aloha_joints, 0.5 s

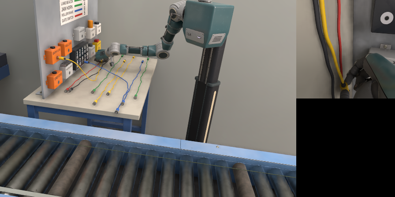R joints -15 30 35 85 -16 -53 -1, 281 -701 862, -40 -64 -65, 85 -52 -1, 2, tips 17 34 107, 18 59 108, 7 44 67, -9 40 59, -21 40 54. Torso joints 804. Base. Camera 1139 989 1486, -56 -71 -43, -81 58 9
[-0.265, 0.527, 0.613, 1.490, -0.271, -0.919, -0.017, 0.02, 0.017, 0.034, 0.107, 0.018, 0.059, 0.108, 0.007, 0.044, 0.067, -0.009, 0.040, 0.059, -0.021, 0.040, 0.054, 0.804, 0.000, 0.000, 0.000]

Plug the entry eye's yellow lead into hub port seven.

[-0.388, 0.460, 0.656, 1.664, -0.265, -0.970, -0.012, 0.00, 0.022, 0.064, 0.083, 0.025, 0.030, 0.083, 0.007, 0.045, 0.063, -0.010, 0.041, 0.056, -0.021, 0.041, 0.051, 0.804, 0.000, 0.000, 0.000]
